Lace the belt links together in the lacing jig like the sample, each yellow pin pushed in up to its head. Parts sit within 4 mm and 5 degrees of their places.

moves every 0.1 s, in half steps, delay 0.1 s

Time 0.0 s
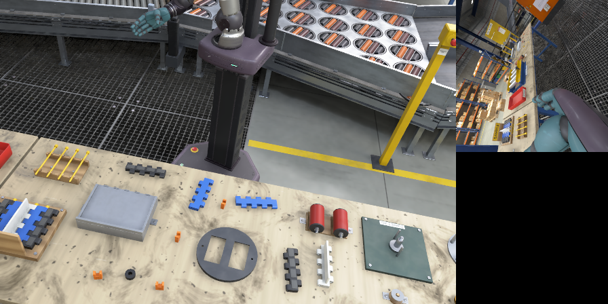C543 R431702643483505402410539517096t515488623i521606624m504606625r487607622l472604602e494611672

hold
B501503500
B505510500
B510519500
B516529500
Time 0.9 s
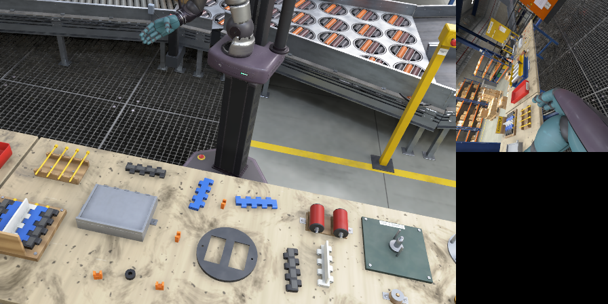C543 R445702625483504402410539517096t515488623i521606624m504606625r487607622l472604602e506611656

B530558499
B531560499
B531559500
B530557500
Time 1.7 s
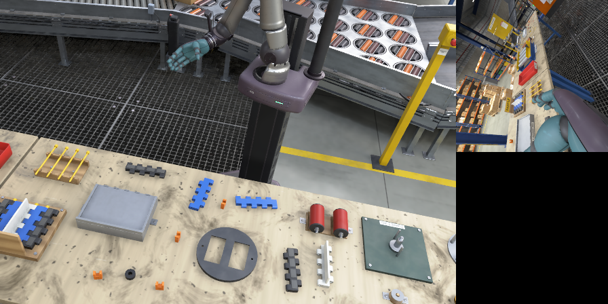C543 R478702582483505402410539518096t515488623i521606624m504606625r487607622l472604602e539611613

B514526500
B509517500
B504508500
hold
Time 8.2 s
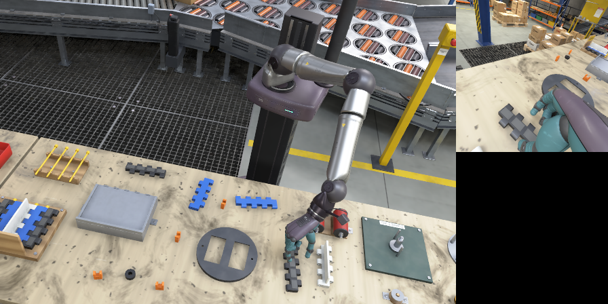C543 R584769425512593466405500468029t515516624i515577625m506544575r490540566l478539560e620671525

R496506500
R492516498
R488532496
R486542496
R488540498
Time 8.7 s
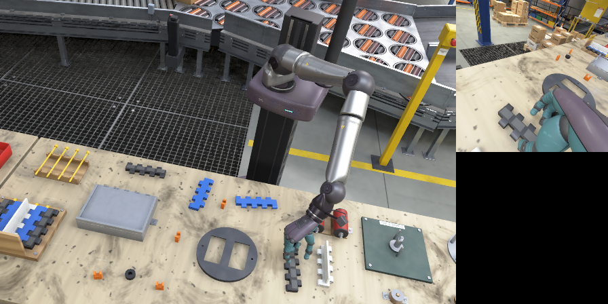C543 R583772425512593466405500468029t515516624i515577625m506544575r490540566l478539560e619673524

R492530498
hold
R498506502
hold
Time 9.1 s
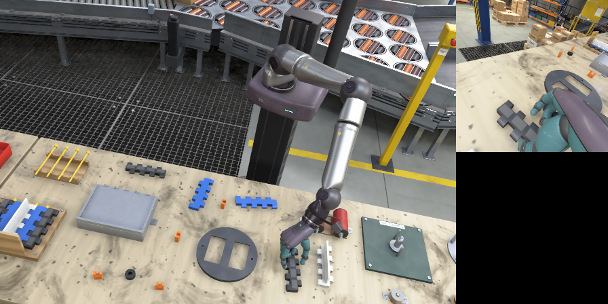C543 R581778424512593466405500468029t515516624i515577625m506544575r490540566l478539560e619677522

hold
hold
R500508502t500506500i500496500
R500518502
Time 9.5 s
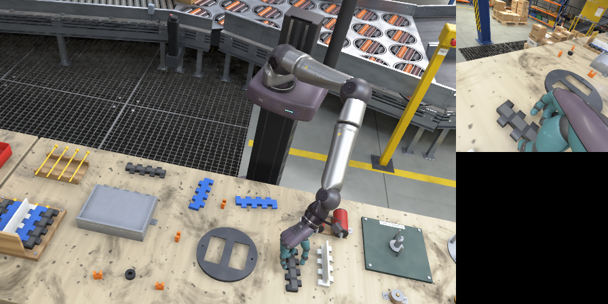C543 R581778424512593466405500468029t515516624i515577625m506544575r490540566l478539560e619678522

R500528502500498502500t500506500i500496500
R498528502t500505500i500496500
R498520502t500504500i500496500
R500508502500500500500t500504500i500496500
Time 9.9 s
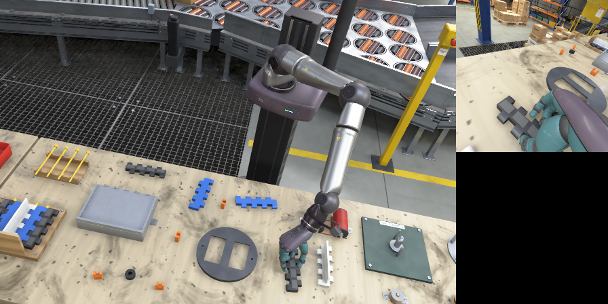C543 R581783424511593466406499467019t515524625i515572625m507544575r490540566l478539560e619681521

R500500502t500504500i500496500
Rt500505500i500496500
Rt500505500i500496500
Rt500505500i500496500
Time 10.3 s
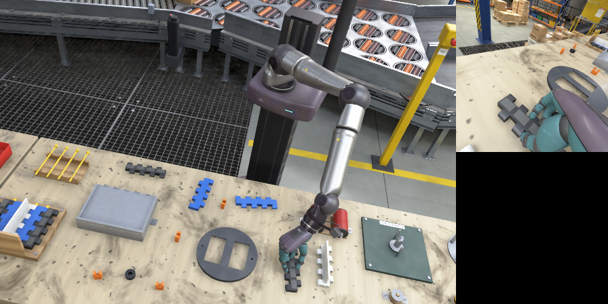C543 R581784424511593466405499467012t515528625i515567625m507544575r490540566l478539560e619682521

Rt500501499i500499500
Rt500506498i501495499m500500499r500500499l501500499
Rt501511497i502490498m500500497r500500497l501500497
Rt501513496i502488496
Rm500500497r500500497l501500497
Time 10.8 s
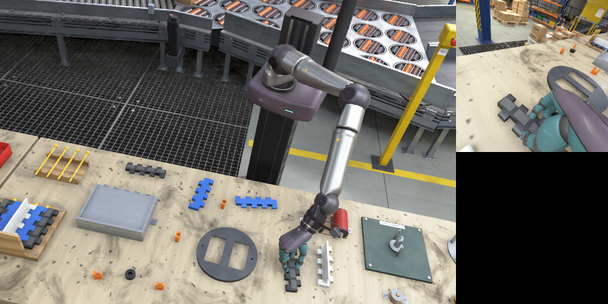C543 R581784424511593466405499467010t515530624i516566625m507544573r490540564l479539558e619682521

Rt501513496i501488496m500500497r500500497l501500497
R498492502t501511498i501490498m500500497r500500497
R498482502t500506499i500493499m500500497r500500497l500500498
R494462504t501505499i501494499m500500497l500501498
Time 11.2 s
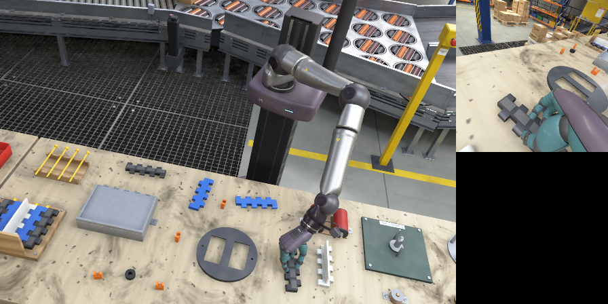C543 R581783424511593466405499467009t515531624i515566625m507544569r491540561l480539555e619682521

R488438506m500500497r499501498
R474412510l500501499
R454392516500502500500t501507498i501493498r499502499
R430386524500504500500t501509498i501492498m500501499l500501499
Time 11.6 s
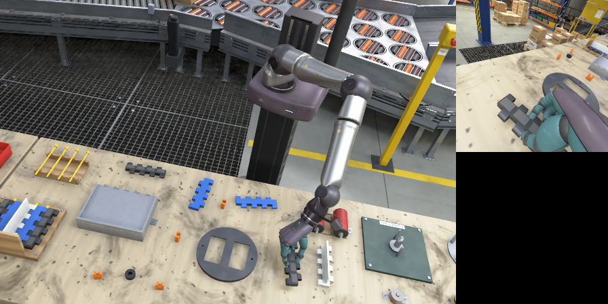C543 R579773425511593466405499467010t515530624i516566625m507544566r490541559l479541553e618675522

R408394530t501510498i501491498m500501498r500501499
R386416539500504500500t501511497i501489497r500501498l500501499
R368442543500506500500t501512497i501488497m500500498
R356468547500506500500t501513496i501487496l500500499
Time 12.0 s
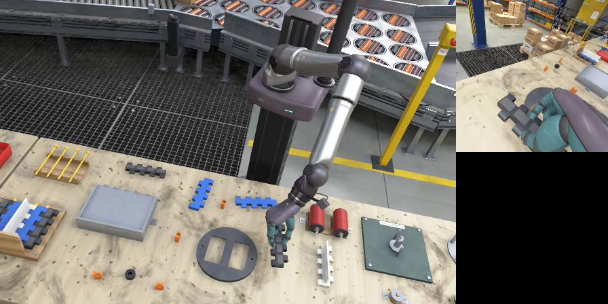C543 R563756430511593466405499469010t515531624i515566625m507545564r490542557l478542552e612659525

R350484549500506500500r500501499
R346494551500506500500
R344496551500506500500
R342498551500506500500
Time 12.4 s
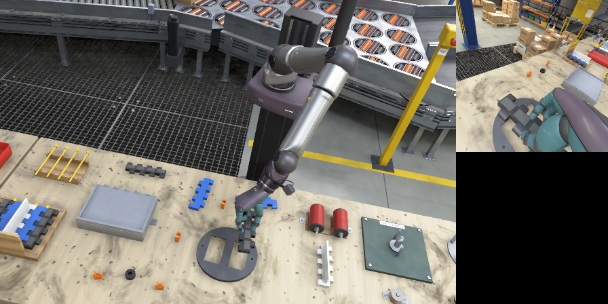C543 R538754437509593466404500473009t515531624i515566625m507545563r490543556l478542551e599651523

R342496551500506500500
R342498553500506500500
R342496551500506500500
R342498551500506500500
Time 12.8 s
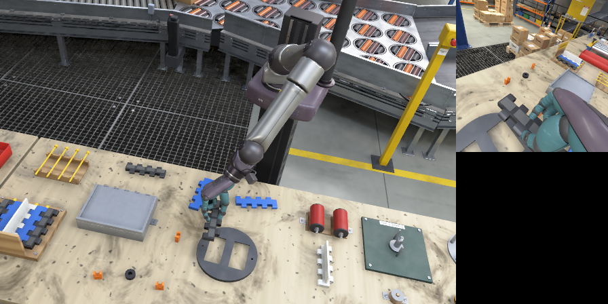C543 R512754446508594466403500476009t515531624i515566625m507545563r490543556l478542551e580647520

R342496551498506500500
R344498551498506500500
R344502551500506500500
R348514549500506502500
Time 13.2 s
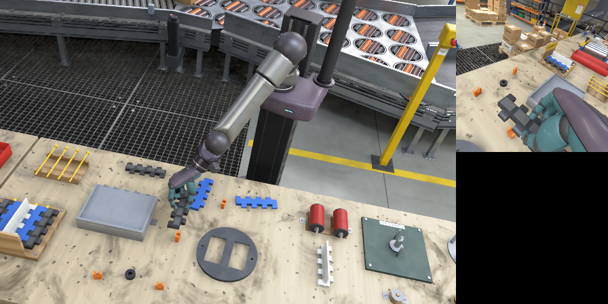C543 R486754454507593465402500480009t515531624i515566625m507545563r490543556l478542551e558645522

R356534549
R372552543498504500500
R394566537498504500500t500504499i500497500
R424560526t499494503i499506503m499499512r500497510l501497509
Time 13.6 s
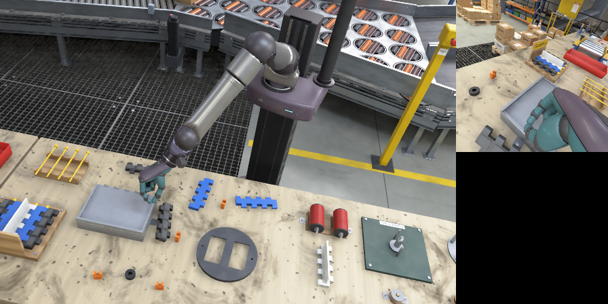C543 R462760461506593465402500482000t516542621i517555622m507545563r490543556l478542551e537649526

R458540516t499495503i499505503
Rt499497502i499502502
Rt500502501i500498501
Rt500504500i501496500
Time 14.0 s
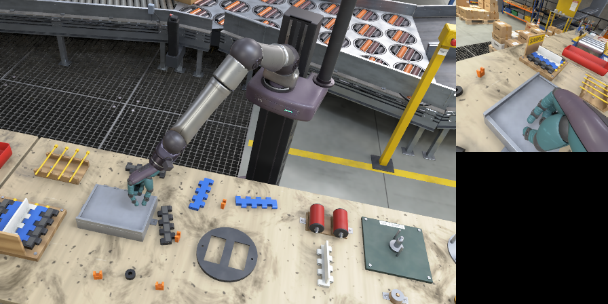C543 R454767463506593464401499483000t515537624i516559625m506543574r490540566l479538560e528656527

Rt500504500i501495500
Rt500499500i500499500
R510498498504496500500t500481500i499516500
R520498494512490502500t500475500i499523500
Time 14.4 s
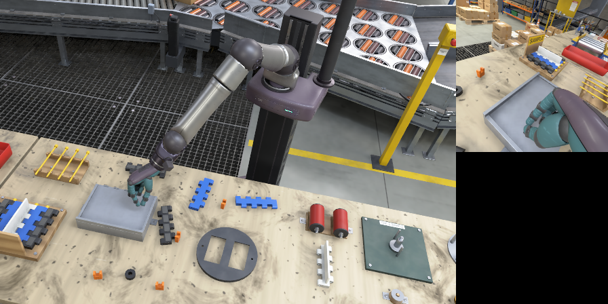C543 R455767463506593464401499483000t515539624i516556626m506543575r490540566l479539560e528656527

R542498486522478506500i499519500
R562498480534468510500
R578500474542462514500
R586500472546458518500
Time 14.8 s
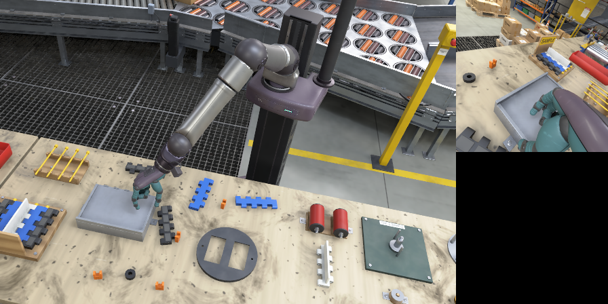C543 R462767461506597479405499470029t515516624i515578626m506544575r490540566l479539560e531656525

R582508474542462518500
R570518480534468516500
R548536488524478512500
R526550494
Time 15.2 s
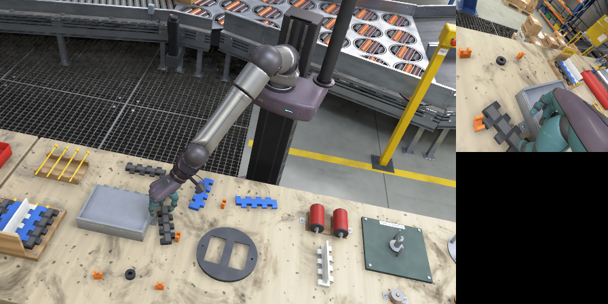C543 R474769458499600502413500451030t515515624i515578626m506544575r490540566l479539560e542656519

R510550498
R502540500
R500524502500498500500
hold
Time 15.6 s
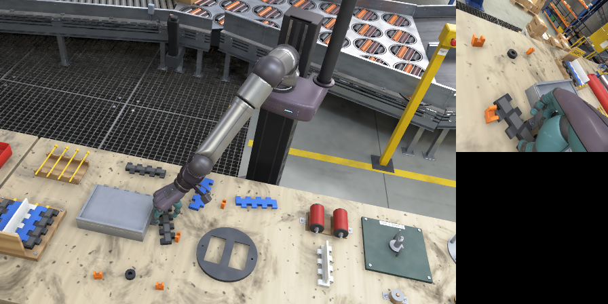C543 R476777457496600506415500448030t515515624i515578626m506544575r490540566l479539560e545662515

R500502502
hold
hold
R500510502t500506500i500494499
R500520502
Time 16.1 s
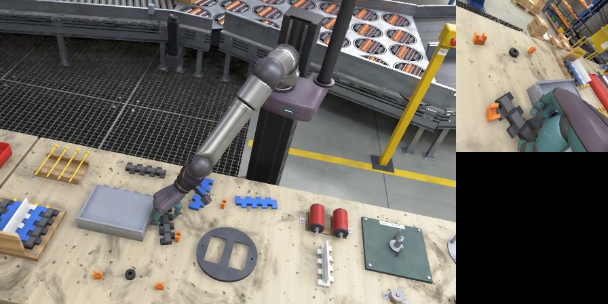C543 R477778457496600506415500447030t515516624i515578626m506544575r490540566l479539560e545663515

R498528502t500505500i500495500
R498528502t500504500i500496500
R498520502t500503500
Rt500503500i500496500
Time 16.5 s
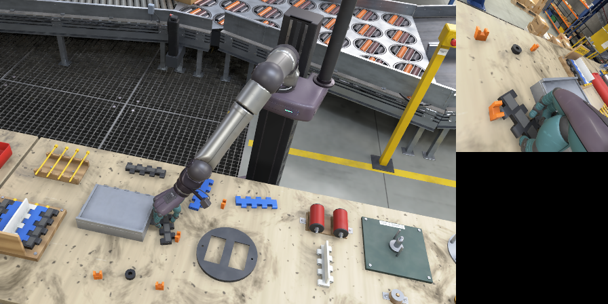C543 R476783457496600506415500447020t515522624i515571625m506543574r490540566l479539560e545667514

Rt500504500i500496500
hold
Rt499504500i499496500
Rt500504500i500496500
Rt500504500i500496500
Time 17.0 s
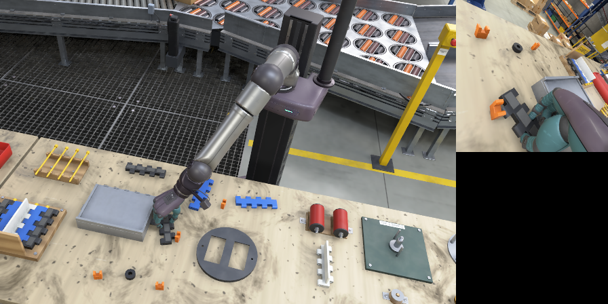C543 R476784457496600506415500447013t515527624i515567625m506543574r490540566l479539560e545668513

Rt500500499i500499500
Rt500505499i500495499m500500499l500501499
Rt501510497i501490497m500500497r500500497l501500498
Rt501513497i502487496l501500497
Rm500500497r500500497l501500497
R500494502m500500497r500500497
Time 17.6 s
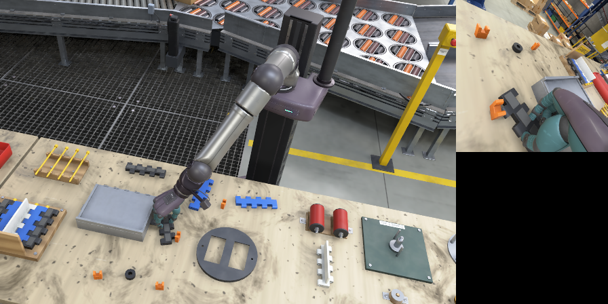C543 R476784457496600506415500447010t515529624i516564625m506544572r490540563l479539557e545668513

R500486502t501512497m500500497r500500497l501500497
R500470502m500500497r500500497
R500450502
R500432504m500500497r500501497l500500498
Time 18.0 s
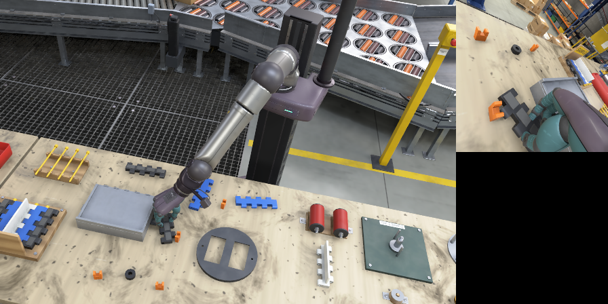C543 R476781457496600506415500447010t515529624i516564625m506544568r490540560l480539554e545667514

R500422502
R494426504498504500500m500500497l500501498
R482438506500510500500
R460454510500518500500m500501498r499501499l500501499
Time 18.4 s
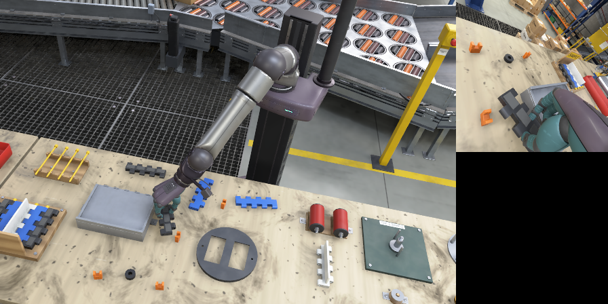C543 R476769457496600506415500448010t515529624i516564625m506544565r490541557l479540552e545658517

R436468514500530500500
R418484518500538498500
R410498520500542498500m500501499r500502499l500501500e454544496
R416508518498538500500e454550496
